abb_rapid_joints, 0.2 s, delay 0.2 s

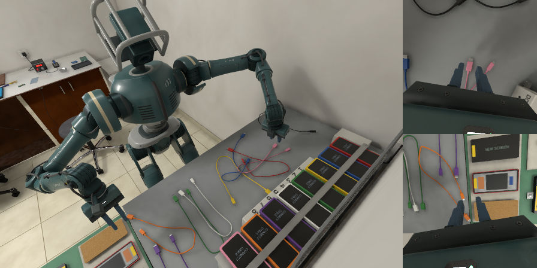R joints 4 63 6 131 66 -97 26, 381 -345 127, 34 6 -94, 15 -99 0, 28. L joints 103 60 -122 99 80 -83 140, 440 410 60, -6 34 -94, 98 18 0, 28. Torso joints 382. Base. Camera 834 -258 766, -63 40 -66, 61 79 -10
T_ROB_R: MoveAbsJ [4.4,62.8,6.0,130.8,65.8,-97.2,25.7], vmax, fine, tool0;
T_ROB_R: g_MoveTo 27.8;
T_ROB_L: MoveAbsJ [102.9,60.2,-122.3,99.0,79.8,-83.5,140.3], vmax, fine, tool0;
T_ROB_L: g_MoveTo 28.2;
Set_torso [382.4];
Set_base [0.0,0.0,0.0];

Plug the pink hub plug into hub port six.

T_ROB_R: MoveAbsJ [4.6,62.9,6.1,130.8,66.1,-97.4,25.8], vmax, fine, tool0;
T_ROB_L: MoveAbsJ [98.0,58.6,-122.3,97.1,76.8,-79.4,141.5], vmax, fine, tool0;
Set_torso [380.7];
